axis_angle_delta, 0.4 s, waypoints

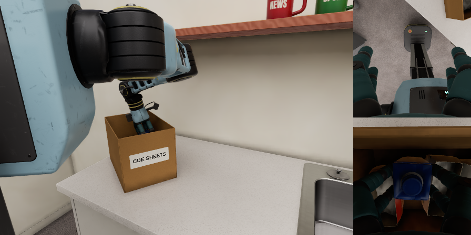R 582 -203 115, 8 -20 -98, -93 -36 0, 48, tips 19 -32 131, 19 32 131, -19 31 131, -19 -30 130. L 320 92 483, 0 0 -100, 0 -100 0, 112, tips 19 66 131, 19 -66 131, -19 -66 131, -19 66 131. Camera -282 -272 454, 95 -7 -29, -8 -100 -4

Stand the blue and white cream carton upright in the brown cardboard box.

right position: -0.1 0.0 0.0; gripper: 5.2; thumb: 0.0 -0.3 0.0; index: 0.0 0.4 0.0; middle: 0.0 0.3 0.0; ring: 0.0 -0.4 0.0
left position: -0.1 0.0 0.0; rotation: 0.09 -0.98 -0.16 0.1
